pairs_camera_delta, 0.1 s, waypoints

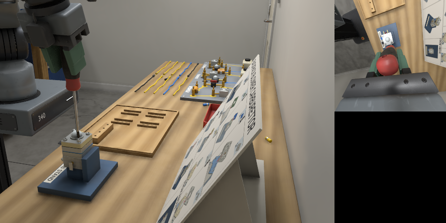R -182 -88 587, 10 78 62, 94 14 -32, 33. Base. Camera 1221, 1 -93 -36

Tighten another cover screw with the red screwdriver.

position x=-2 y=+5 z=+4 rotation rx=-0.3 ry=+12.0 rz=+4.5 grip=-33 | base forward=+0 left=+0 turn_left=+0.0
